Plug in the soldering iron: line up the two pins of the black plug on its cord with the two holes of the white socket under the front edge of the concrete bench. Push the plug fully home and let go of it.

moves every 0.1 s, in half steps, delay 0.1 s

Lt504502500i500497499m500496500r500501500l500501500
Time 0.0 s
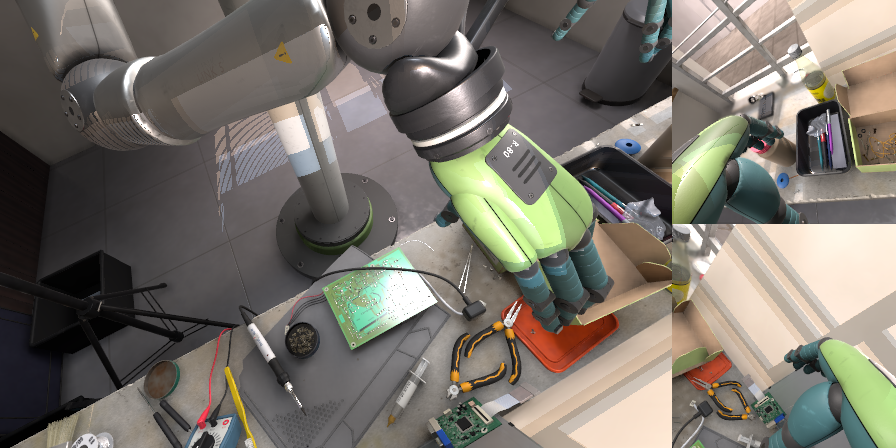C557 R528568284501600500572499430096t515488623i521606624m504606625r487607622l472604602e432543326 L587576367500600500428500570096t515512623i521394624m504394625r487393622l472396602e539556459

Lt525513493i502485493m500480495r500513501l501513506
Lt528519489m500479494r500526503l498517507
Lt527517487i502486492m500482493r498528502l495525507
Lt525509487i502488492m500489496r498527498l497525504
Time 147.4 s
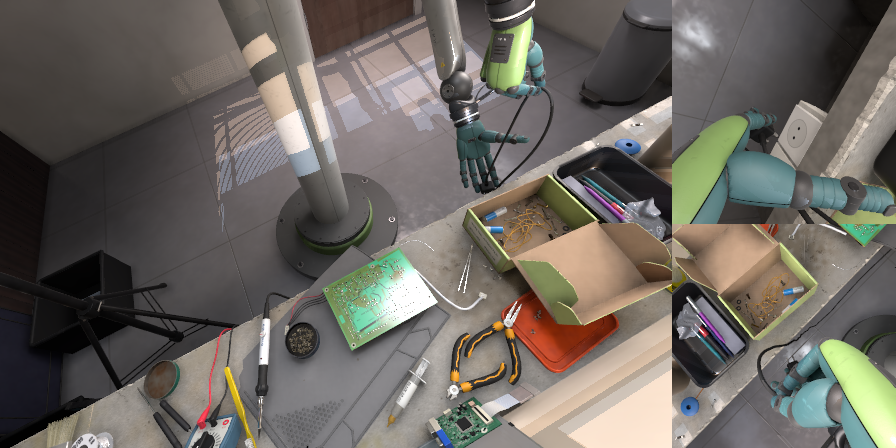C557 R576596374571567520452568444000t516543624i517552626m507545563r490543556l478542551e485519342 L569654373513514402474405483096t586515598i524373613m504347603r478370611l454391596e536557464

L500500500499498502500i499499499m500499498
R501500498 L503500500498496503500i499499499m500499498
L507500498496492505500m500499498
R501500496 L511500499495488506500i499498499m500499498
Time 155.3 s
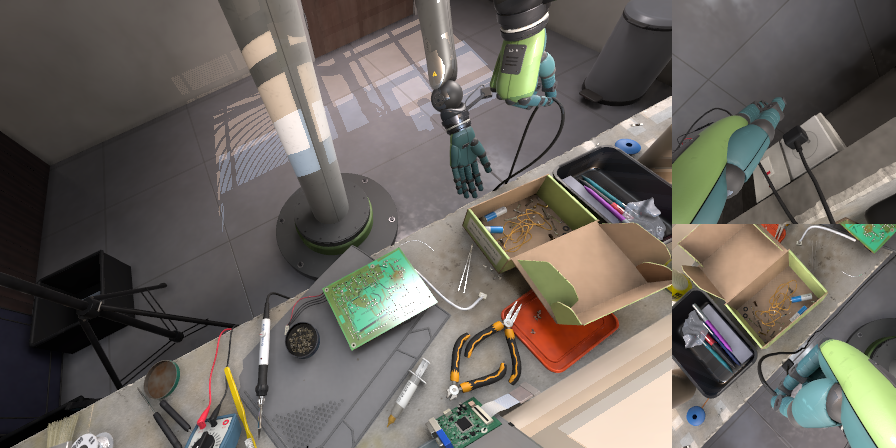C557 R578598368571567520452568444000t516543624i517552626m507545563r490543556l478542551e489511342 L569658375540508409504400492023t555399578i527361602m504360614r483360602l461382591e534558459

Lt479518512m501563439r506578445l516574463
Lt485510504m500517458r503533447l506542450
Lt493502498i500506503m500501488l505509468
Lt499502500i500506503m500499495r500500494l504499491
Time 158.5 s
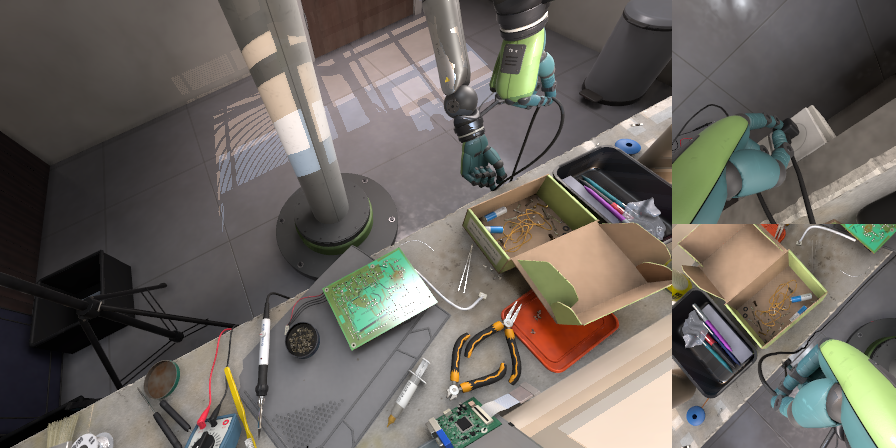C557 R578598368571567520452568444000t516543624i517552626m507545563r490543556l478542551e489511342 L574658366540515410507401487000t533422594i528384619m505460564r490462559l478462554e535557449

Li502512504
hold
Li501513505
L508470471i501514505
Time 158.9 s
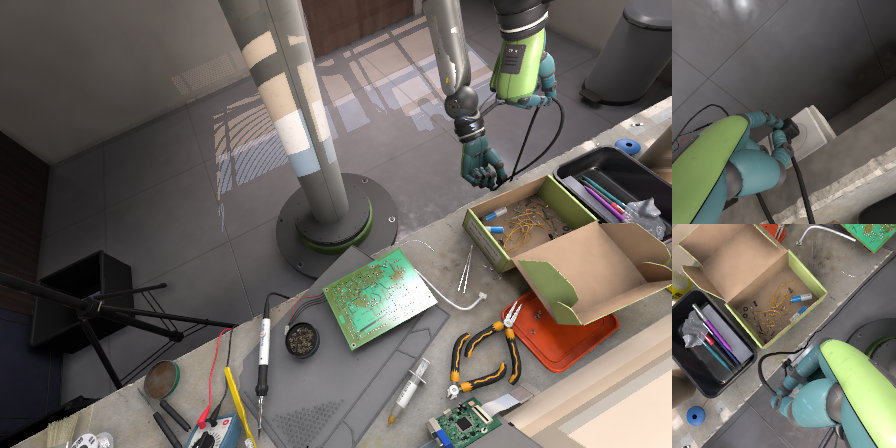C557 R578598368571567520452568444000t516543624i517552626m507545563r490543556l478542551e489511342 L574658366540516410507401486000t533422594i529384618m505460564r490462559l478462554e535557448

L508466468i500515505
L510464465i500516506
L509464463i500519507
L510462462i500521508
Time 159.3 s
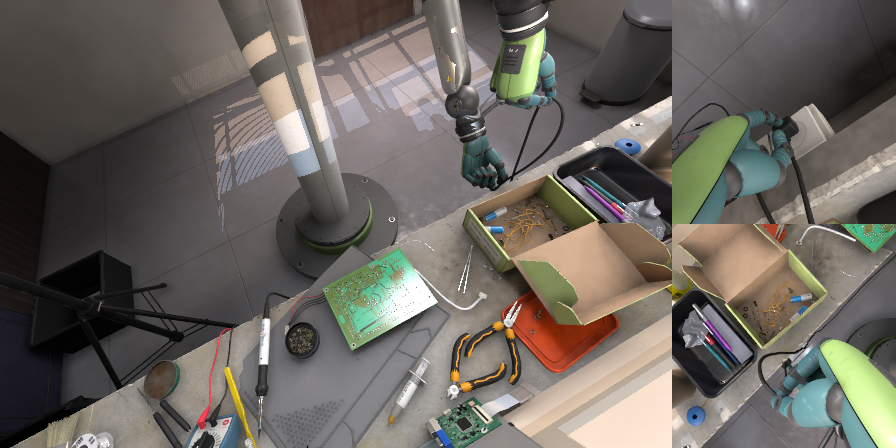C557 R578598368571567520452568444000t516543624i517552626m507545563r490543556l478542551e489511342 L574657365540516410508401486000t533422594i530381616m505460564r490462559l478462554e535557449

L511462457i499522509
L511460457i499523509
L510460459i498523509
L510460462i498526509
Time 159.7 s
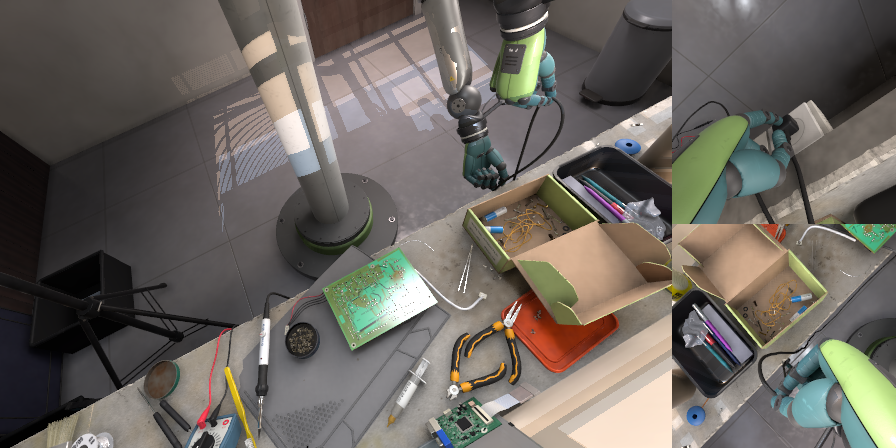C557 R578597368571567520452568444000t516543624i517552626m507545563r490543556l478542551e489511342 L574657364540517410508401486000t533422594i530381617m505460564r490462559l478462554e534558449

Li498527510
Li498528510
Li498529510
L510460462i498529509
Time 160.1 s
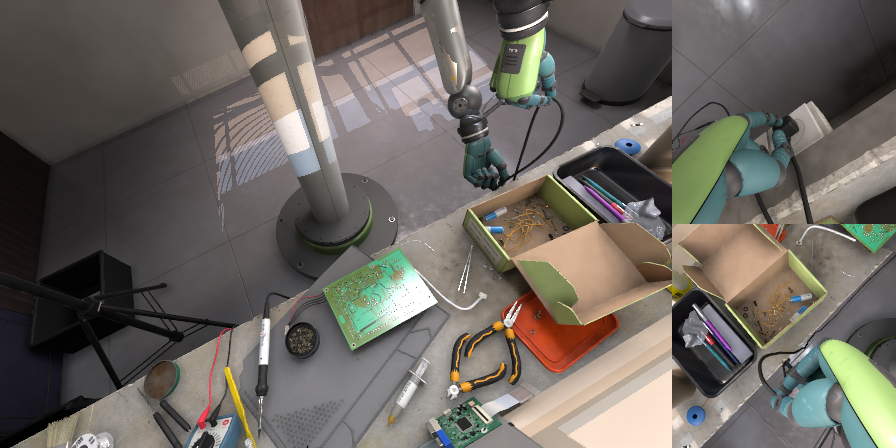C557 R578597368571567520452568444000t516543624i517552626m507545563r490543556l478542551e489511342 L575657364540517410509402485000t533422594i530382617m505460564r490462559l478462554e533558449

L508464468i498530509
L504470475i497531509
L501478486i497532508
L499484492i497532507
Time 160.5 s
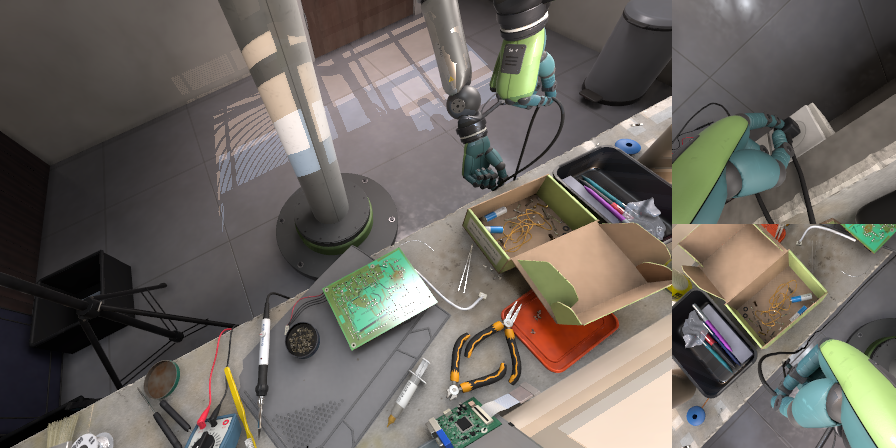C557 R578598368571567520452568444000t516543624i517552626m507545563r490543556l478542551e489511342 L574658365540517410508401485000t533422594i530386620m505460564r490462559l478462554e534558449

R493504502 L496488499
R484508508e489510491 L495490506i497529505
R473512512e480522487 L493490512i496526503
R465516515e471532485 L488488518i497516501
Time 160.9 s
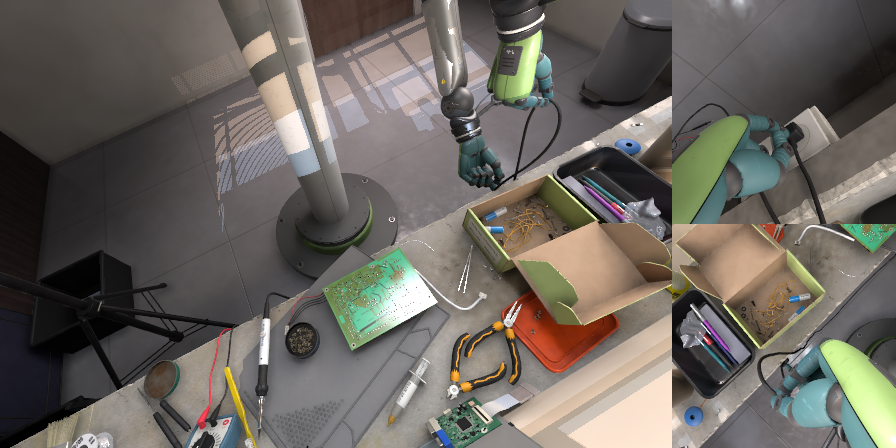C557 R577598369571567520452567444000t516543624i517552626m507545563r490543556l478542551e488512341 L573659367541512410506401489000t533422594i529403625m505460564r490462559l478462554e535557449

R453522521e464542484 L486490534i500491499
R446526526e456554485 L488488547i502478497
R437532524e446562488 L496480550i502477496e487504581
R429538523e452546487 L505474552i502485496e483502583
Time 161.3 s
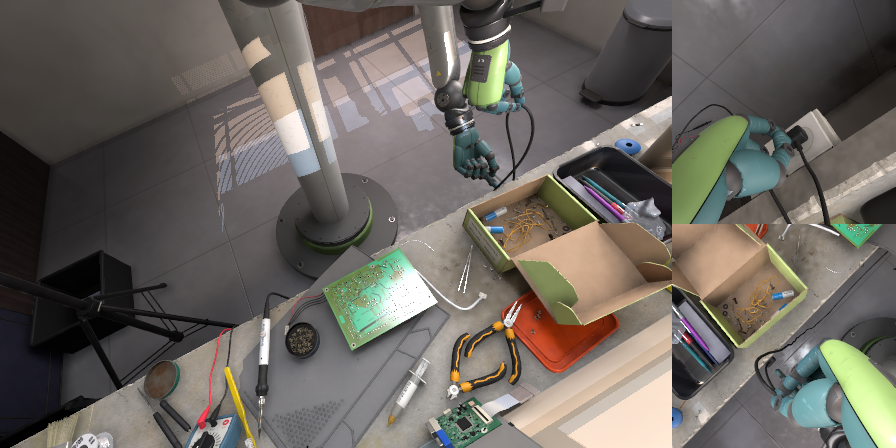C557 R567603373571567520452568444000t516543624i517552626m507545563r490543556l478542551e480521338 L570656374541509409504400492000t533423594i527405626m505460564r490462559l478462554e535558460

R428548517 L511468550e485498577
R433556508 L514466547500500500500e480496571
R432564499 L516466548e466498565
R438564492 L514466544e454502555
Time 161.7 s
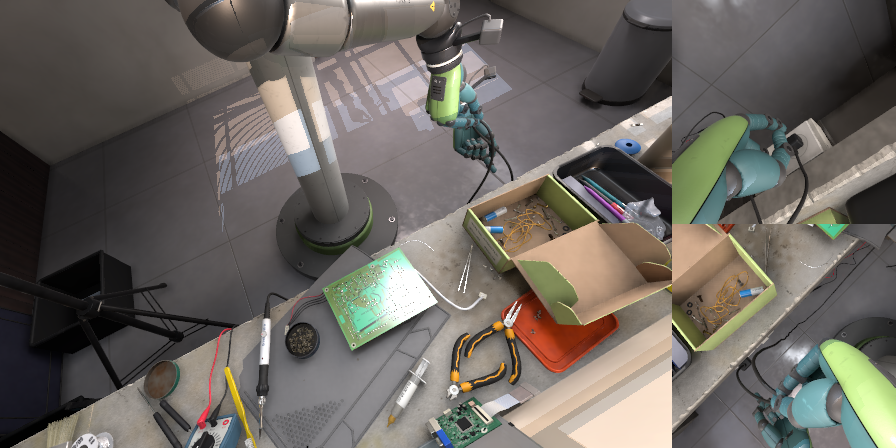C557 R552613376571567520452567444000t516543624i517552626m507545563r490543556l478542551e471530335 L573650385540509409504400492000t533422594i529391622m505460564r490462559l478462554e530558477

R440568488 L515466545e446502546
R439568490 L515468545e456498542
R437568489 L513472538e477492538
R440568488 L512476533e494490533
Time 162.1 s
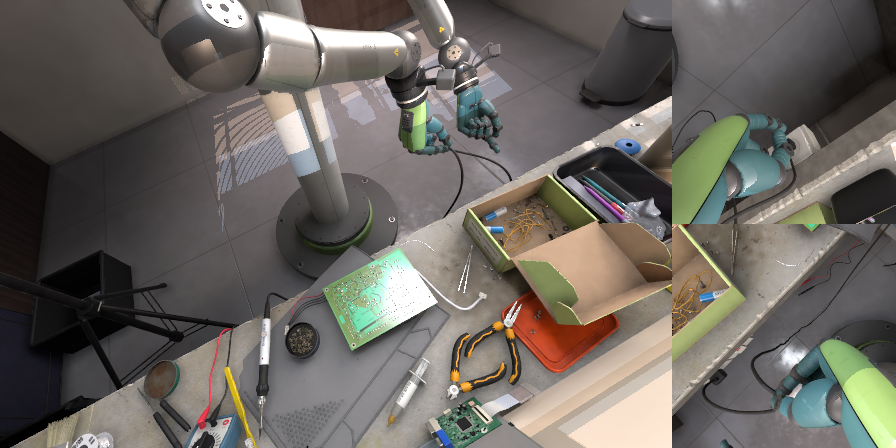C557 R539627374571567520452568444000t516543624i517552626m507545563r490543556l478542551e462536334 L576643395540509409504400492000t533422594i529390622m505460564r490462559l478462554e520558487

R446570488 L507482523e500490526
R452574487 L506488518
R462578487 L504492508
R472580488
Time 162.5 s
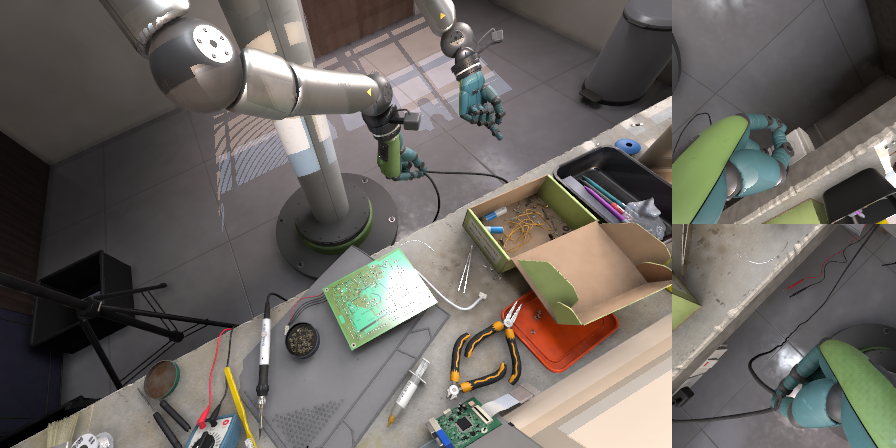C557 R527643372571567520452568444000t516543624i517552626m507545563r490543556l478542551e454543336 L578639400540509409504400492000t533422594i529390622m505460564r490462559l478462554e519556493

R479574488
R482566488
R486554492
R488544493
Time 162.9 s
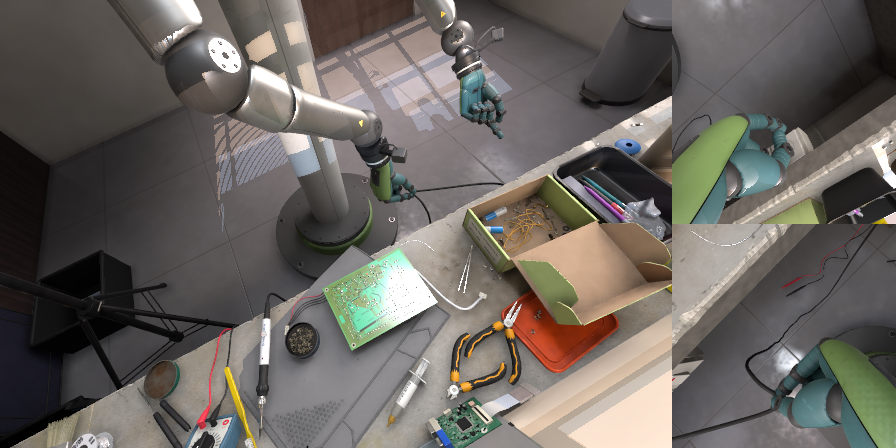C557 R522660369571567520452568444000t516543624i517552626m507545563r490543556l478542551e452549345 L578639401540509409504400492000t533422594i529390622m505460564r490462559l478462554e519556494

R491534495
R494524495
hold
R498502499
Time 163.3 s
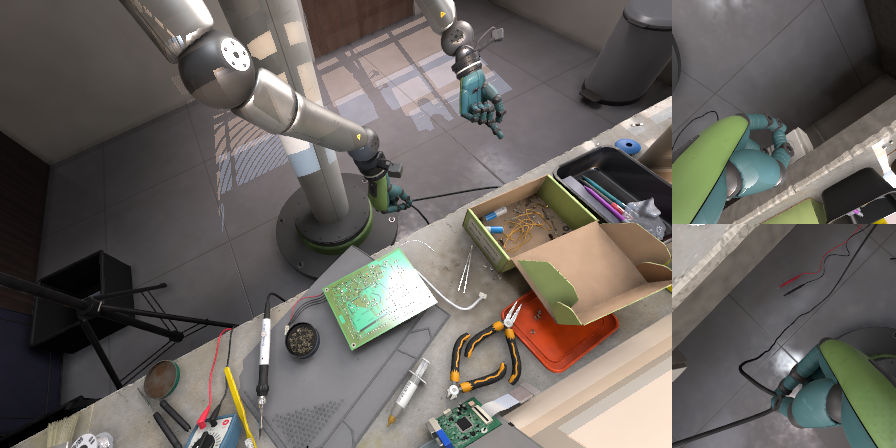C557 R520667368571567520452568444000t516543624i517552626m507545563r490543556l478542551e453552351 L578639401540509409504400492000t533422594i529390622m505460564r490462559l478462554e519556494

hold
hold
hold
hold
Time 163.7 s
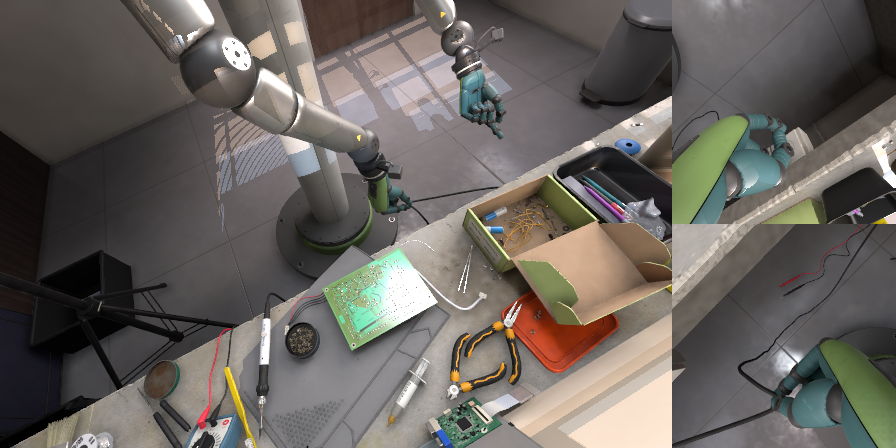C557 R520668368571568520452567444000t516543624i517552626m507545563r490543556l478542551e453552351 L578639401540509409504400492000t533422594i529390622m505460564r490462559l478462554e519556494

hold
Rt503530485i506470484
Rt502518491i503481491m500500502r500499502l501499501
Rt500494499i500505499m500499506r500499504l501498505
Rt499478500i498522500m500497509r500498508
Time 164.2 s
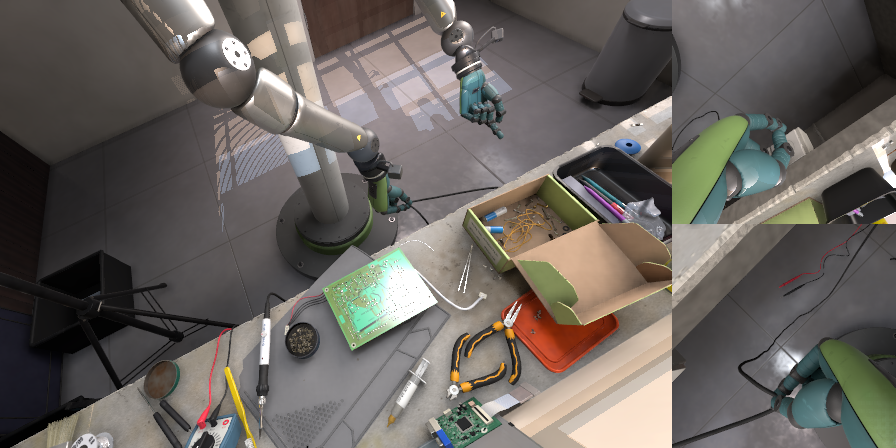C557 R520668368571568520452567444000t516542624i517551625m507545564r490542557l478542552e453552351 L578639401540509409504400492000t533422594i529390622m505460564r490462559l478462554e519556494

Rt499475500i498526500m500499508r500499505
Rt499476500i498522500m500499504
Rt500491500i499508500m500500502r500500502l500500502
Rt500499500i500501500m500501502
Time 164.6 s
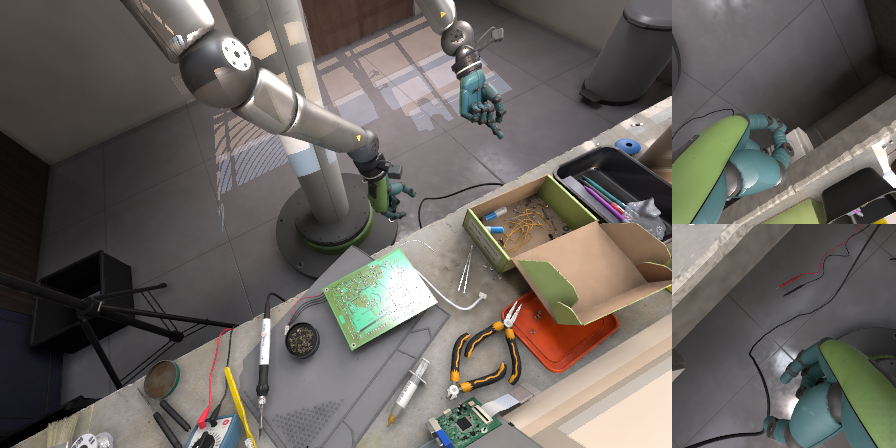C557 R519668368571568520452567444028t515516624i515577625m507543572r490541563l479540556e452552351 L578639401540509409504400492000t533422594i529390622m505460564r490462559l478462554e519556494

Ri500498500r500500502
Rt500502500r500500502l500500501
R500500500
R491492498
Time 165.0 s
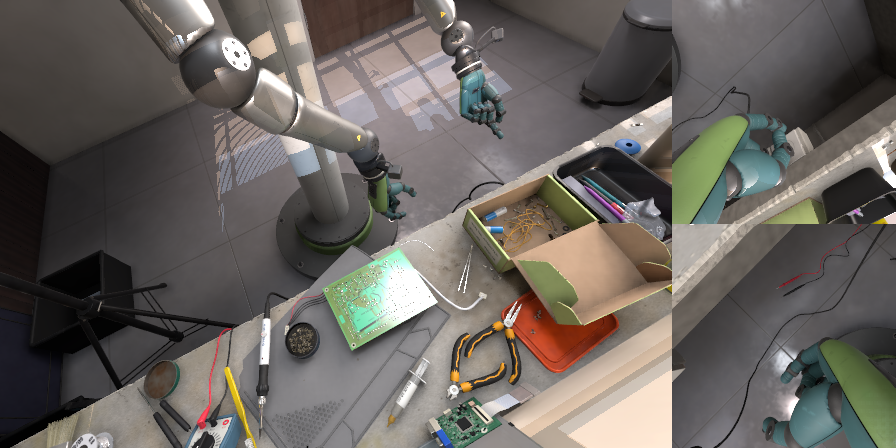C557 R519668368571568520452567444027t515518624i515576625m507544574r490540565l478540558e453552351 L578639401540509409504400492000t533422594i529390622m505460564r490462559l478462554e519556494

R481482495l501499501
R470470489
R462460487500502503500
R451448484498506506500
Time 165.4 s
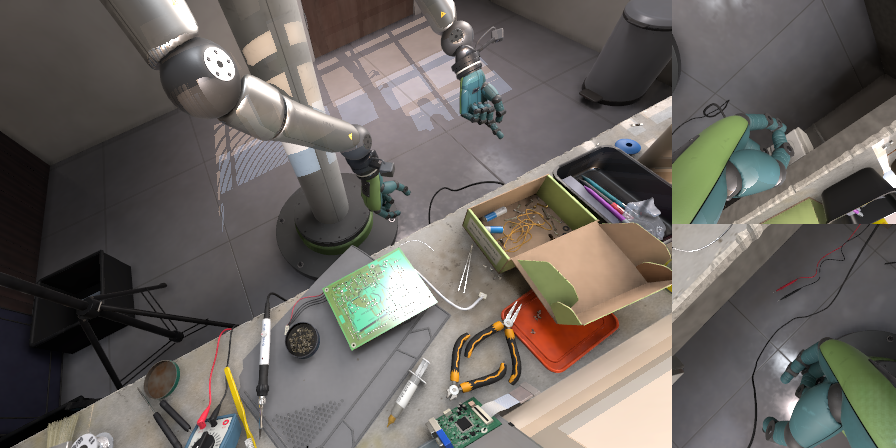C557 R514663366571568520451567444027t515518624i515576625m507544574r490540566l479539559e449550344 L578639401540509409504400492000t533422594i529390622m505460564r490462559l478462554e519556494

R446436481497508508500
R443426475494512511500
R440420473493516512500
R440418473492516514500
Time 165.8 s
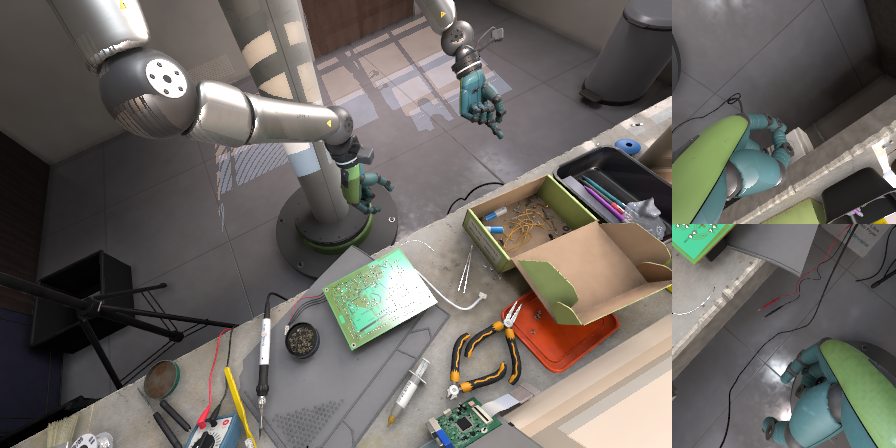C557 R502648361567573512443562446027t515518624i515576625m507544574r490540566l479539559e441544330 L578639401540509409504400492000t533422594i529390622m505460564r490462559l478462554e519556494

R440420473493516515500
R439424467493518515500
R437428458490518515500
R438444443490518515500
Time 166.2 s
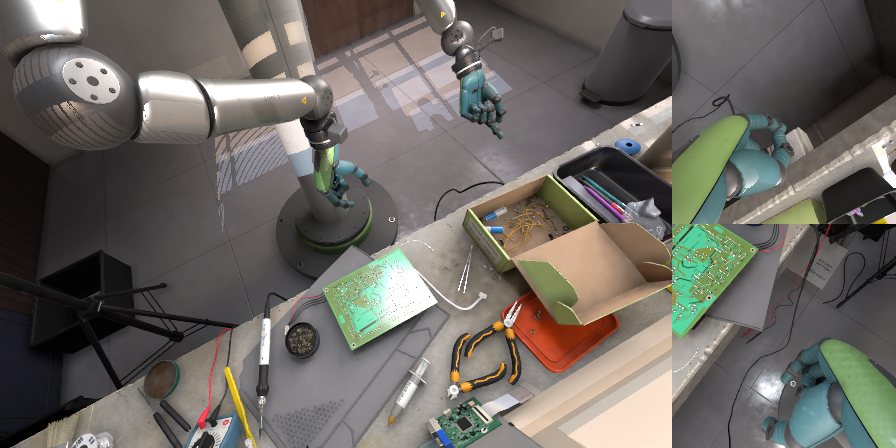C557 R489631354560580500430552451027t515518624i515576625m507544574r490540566l479539559e433536318 L578639401540509409504400492000t533422594i529390622m505460564r490462559l478462554e519556494

R439458432492518517500
R438468423492520517500
R442474421492520517500
R442476418492518517500
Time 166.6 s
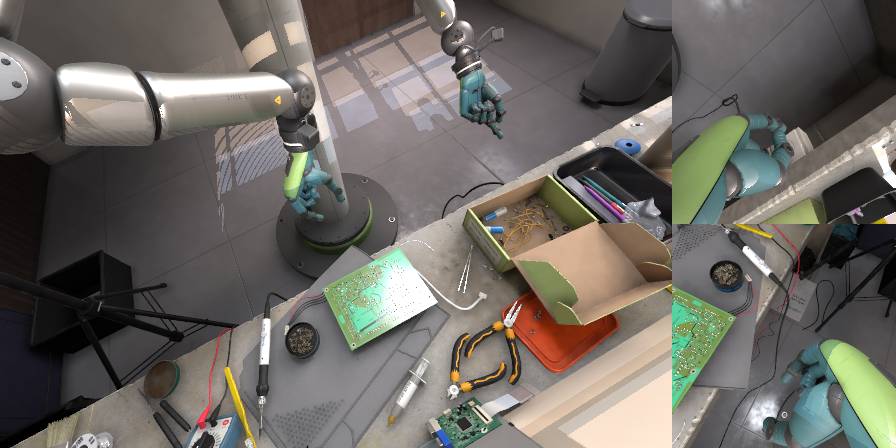C557 R475622338548586487418540459027t515518624i515576625m507544574r490540566l479539559e424527310 L578639401540509409504400492000t533422594i529390622m505460564r490462559l478462554e519556494

R441476420492518517500
R442474418489518517500
R444476420490518515500
R442484416490520515500
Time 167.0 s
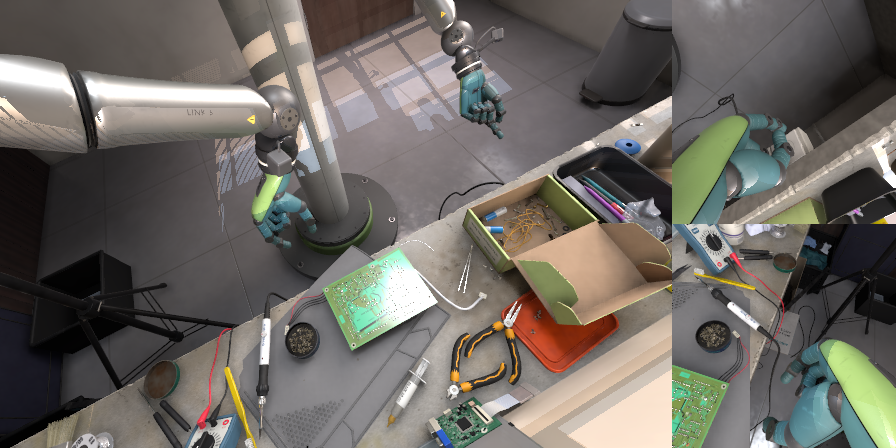C557 R462617320535590475409527468027t515518624i515576625m507544574r490540566l479539559e415519305 L578639401540509409504400492000t533422594i529390622m505460564r490462559l478462554e519556494

R443496414491520518500
R450516415491518518500
R453532417492518517500
R457542425492518514500
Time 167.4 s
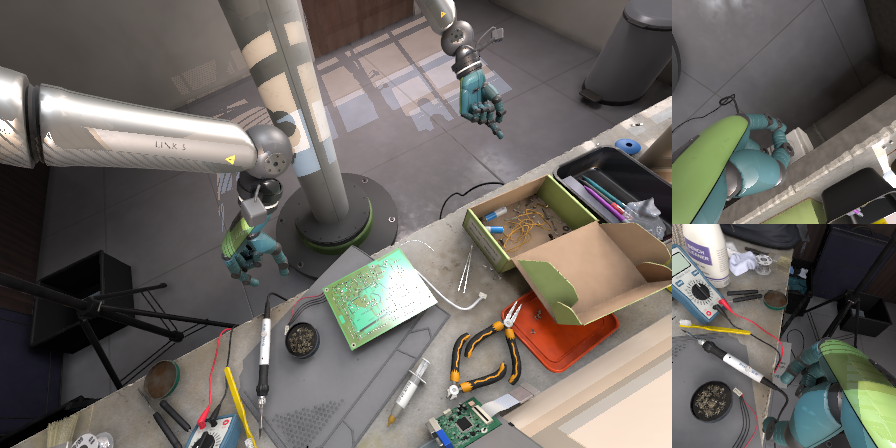C557 R449618301520592466403513481027t515518624i515576625m507544574r490540566l479539559e409514304 L578639401540509409504400492000t533422594i529390622m505460564r490462559l478462554e519556494

R463542430492516514500
R470536441493512512500
R474530452495510509500
R482524465497508508500
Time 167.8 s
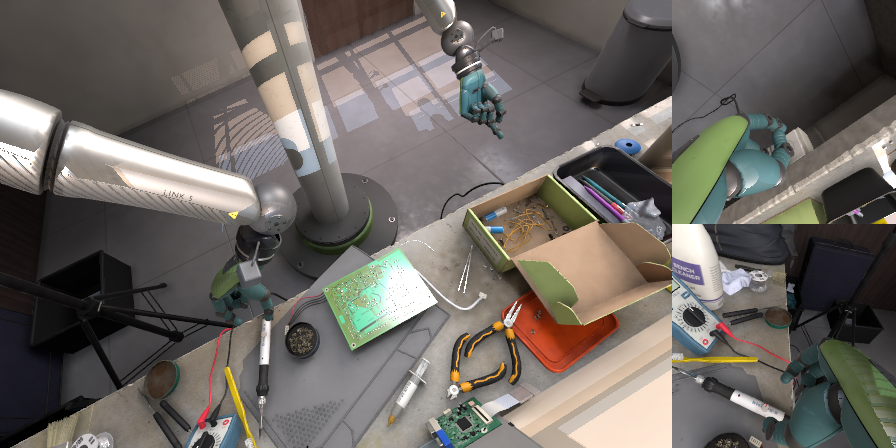C557 R441627286506591459400503491027t515518624i515576625m507544574r490540566l479539559e412518305 L578639401540509409504400492000t533422594i529390622m505460564r490462559l478462554e519556494

R489516476496506505500
R493508487
hold
R500500500
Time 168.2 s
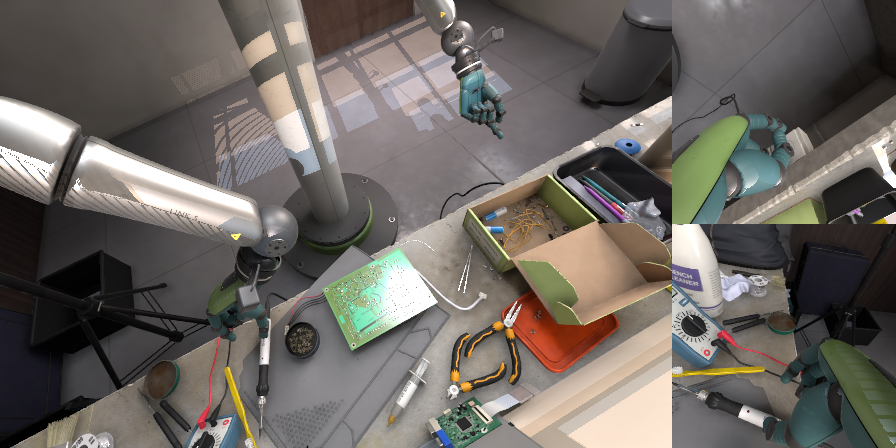C557 R438629282502590457400500495027t515518624i515576625m507544574r490540566l479539559e414520306 L578639401540509409504400492000t533422594i529390622m505460564r490462559l478462554e519556494

hold
Rt500502500i500497500
R504506495i500498500
R508512493t500507499i501493499m500500498r500500499l500500499
R512520489t500503500i500497500m499500500r500500501l500500501
R514526486t500505499i500494499m500500499r500500499l501500500
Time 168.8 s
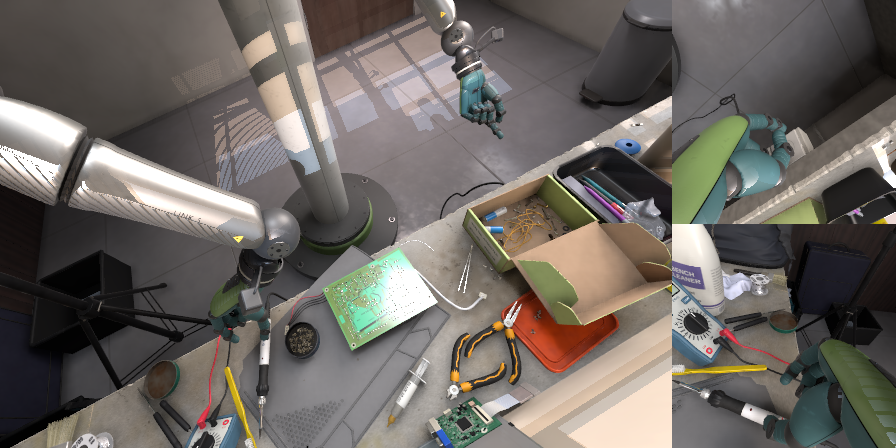C557 R439631281503590457400500495023t515521624i515573625m507544574r490540566l479539559e415521307 L578639401540509409504400492000t533422594i529390622m505460564r490462559l478462554e519556494

R513532487t500499501i500501501m500500501r500500501l500500501
R507536491t500503500i500497500r500500499
R504534495t500499501i500502501r500500501
R503528500t500499500
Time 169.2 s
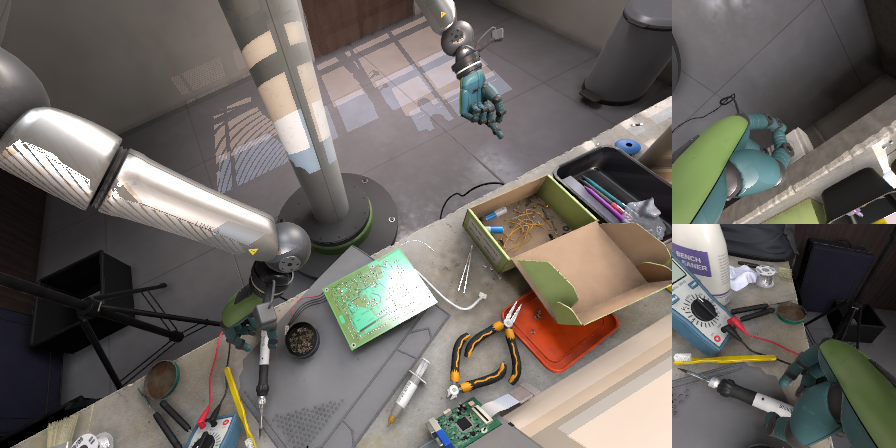C557 R442638278502590457400500495018t515523624i515570625m506543574r490540566l479539560e421527310 L578639401540509409504400492000t533422594i529390622m505460564r490462559l478462554e519556494

R500520500
R500512500
R500506500
hold
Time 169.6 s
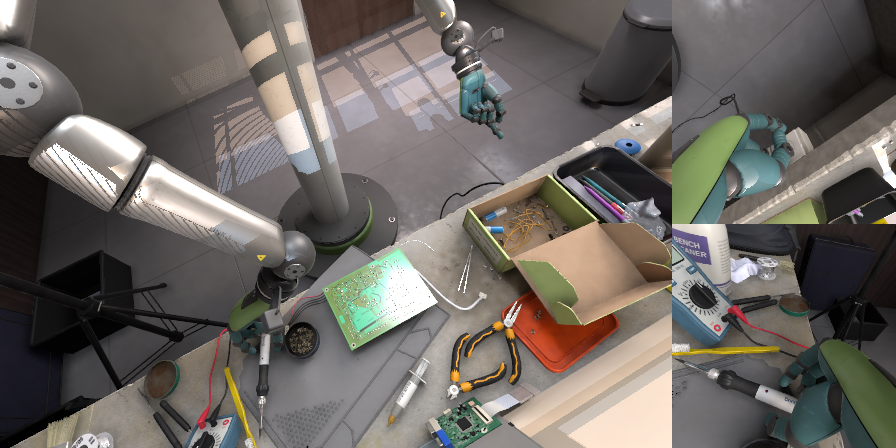C557 R442642278502590457400500495020t515522624i515571626m506544574r490540567l478539560e423530313 L578639401540509409504400492000t533422594i529390622m505460564r490462559l478462554e519556494

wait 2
Rt500505500i500494499
hold
Ri500494500
Rt500504500i500496500
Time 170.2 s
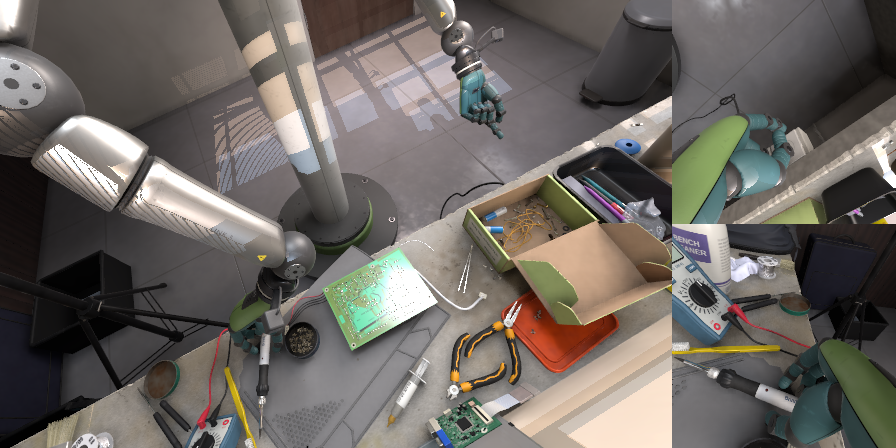C557 R442642278503590457400500495014t515526624i516567625m506544574r490540567l478539560e423530313 L578639401540509409504400492000t533422594i529390622m505460564r490462559l478462554e519556494

Rt500504500i500496500
Ri500495500
Rt500504500i500496500
Rt500504500
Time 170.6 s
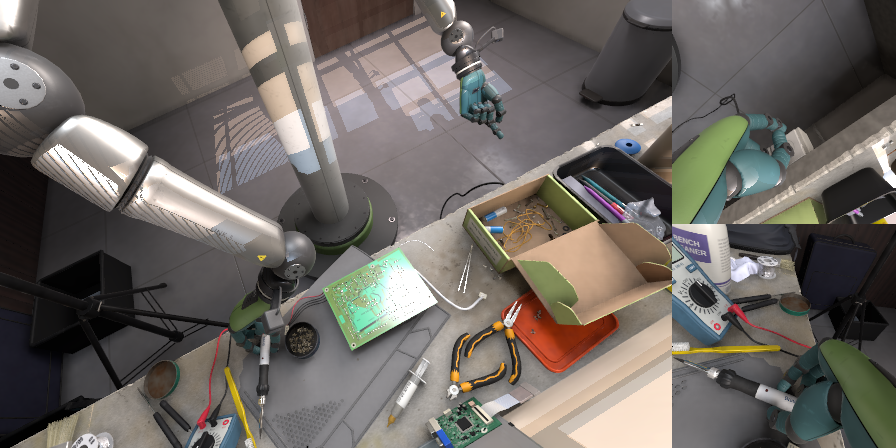C557 R442642278502590457400500495008t515530624i516562625m506544574r490540567l478539560e423530313 L578639401540509409504400492000t533422594i529390622m505460564r490462559l478462554e519556494

Rt500499500i500499500
Rt500505498i501493498m500500499r500500499l500500499
Rt501512496i502486495m500500497r500500497l501500497
Rt501517495i503483494
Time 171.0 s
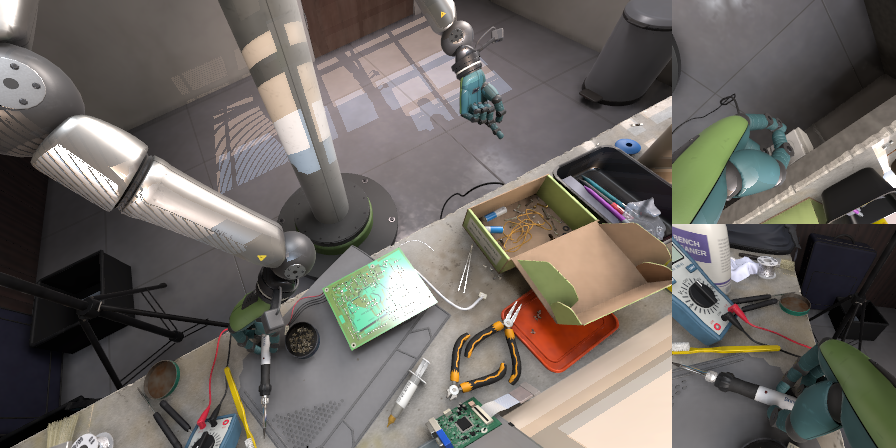C557 R442642278503590457400500495006t515531624i516560626m506544574r490540566l478539560e423530313 L578639401540509409504400492000t533422594i529390622m505460564r490462559l478462554e519556494

Rm500500497r500500497
Rm500500497r500500497l501500497
Rm500500497r500500497
Rt502516495i502484494m500500497r500500497
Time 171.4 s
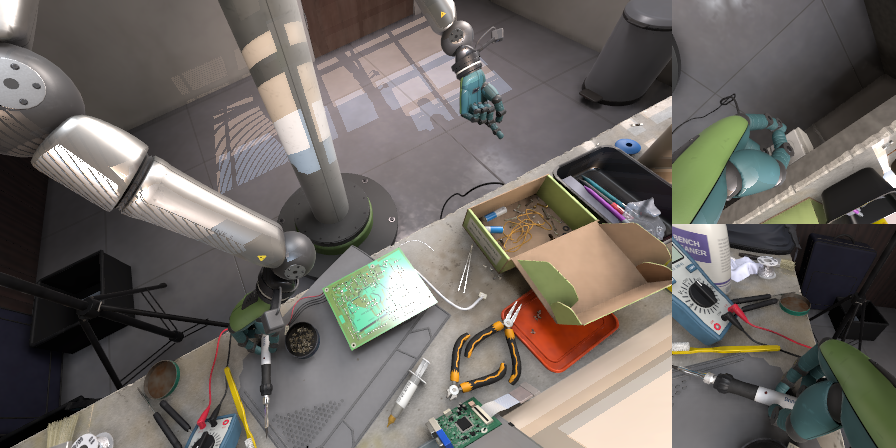C557 R442642278503590457400500495004t515532624i516559625m506544570r490540563l479539556e423530313 L578639401540509409504400492000t533422594i529390622m505460564r490462559l478462554e519556494

Rm500500497r500500497l500500498
hold
Rm500500497r500501497l500501498
hold
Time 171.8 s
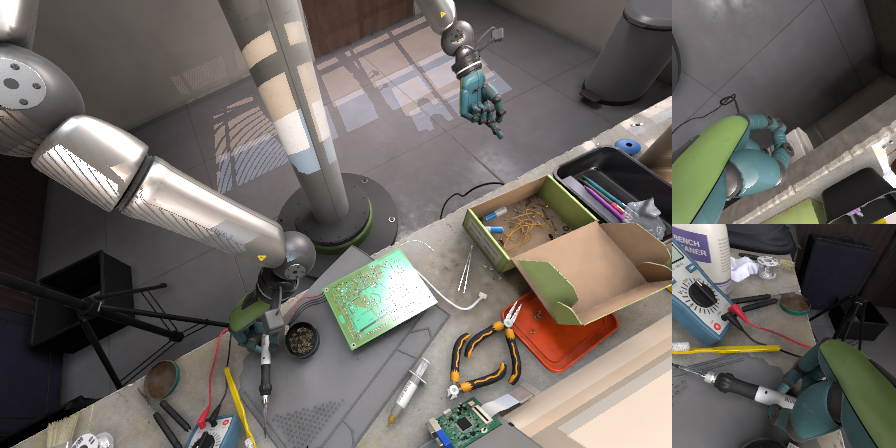C557 R442643278503590457400500495004t515532624i516559625m507544566r491540559l479540553e423530313 L578639401540509409504400492000t533422594i529390622m505460564r490462559l478462554e519556494

Rm500500497l500501499
R500500500500498500500
R500498500500494500500m500501498r499501499l500501499
R500496500500486500500
R497498500502478501500
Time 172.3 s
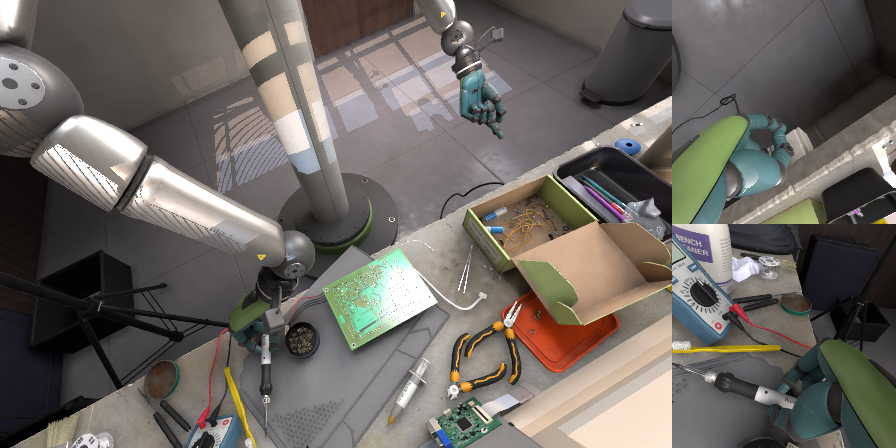C557 R442642278503590458400500493004t515532624i516559625m507544563r490541557l479541552e423530313 L578639401540509409504400492000t533422594i529390622m505460564r490462559l478462554e519556494

R496500499502472501500r500501499
R496500499500470500500
R497498500500470500500
R498498499500472500500
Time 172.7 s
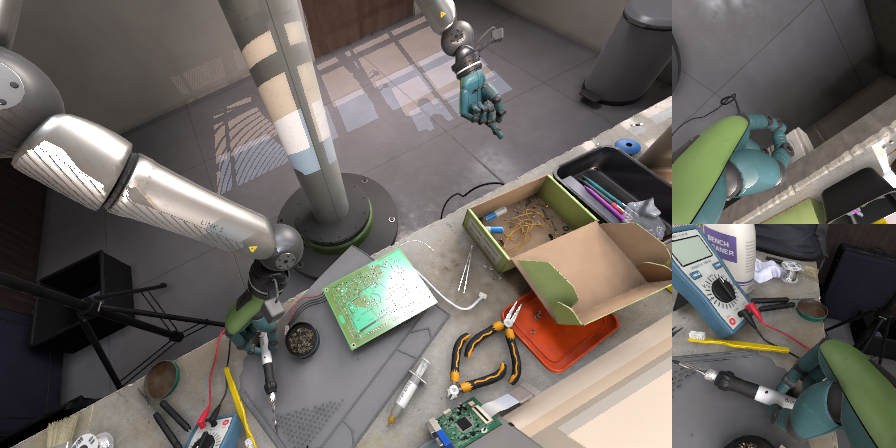C557 R442642278511591459404500474004t515532624i516559625m507545563r490542556l478541551e420528311 L578639401540509409504400492000t533422594i529390622m505460564r490462559l478462554e519556494

R498500499500472500500
R498500499500472500500
R497502498501476498500
R498502499500482500500
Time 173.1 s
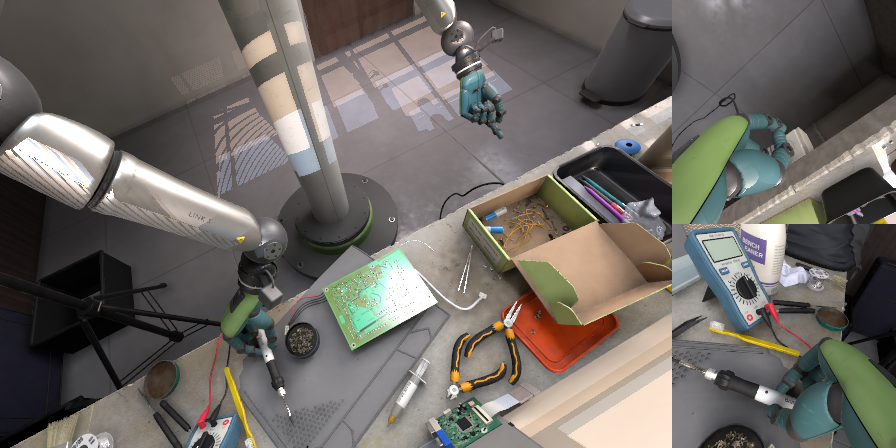C557 R442642278519591463411500454004t515532624i516559625m507545563r490542556l478541551e416526310 L578639401540509409504400492000t533422594i529390622m505460564r490462559l478462554e519556494

R500502500500488500500
hold
hold
hold
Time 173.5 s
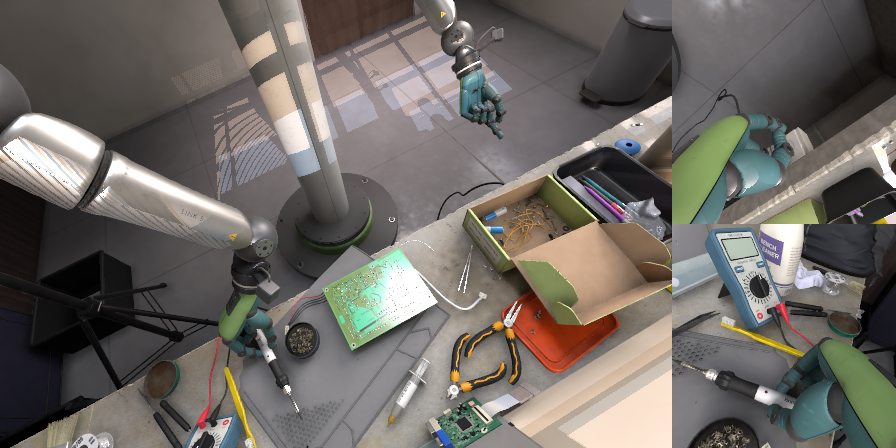C557 R442642278523591465416500445004t516532624i516559625m507545563r490542556l478541551e415525309 L578639401540509409504400492000t533422594i529390622m505460564r490462559l478462554e519556494

hold
hold
hold
hold
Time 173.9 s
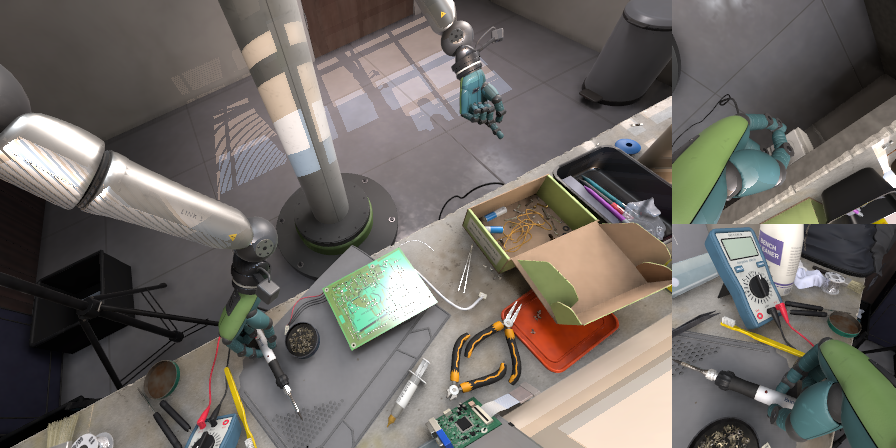C557 R442642278523591465416500445004t516532624i516559625m507545563r490542556l478541551e415525309 L578639401540509409504400492000t533422594i529390622m505460564r490462559l478462554e519556494

hold
hold
Rt500508498i501492498
Rt499500500i500499500
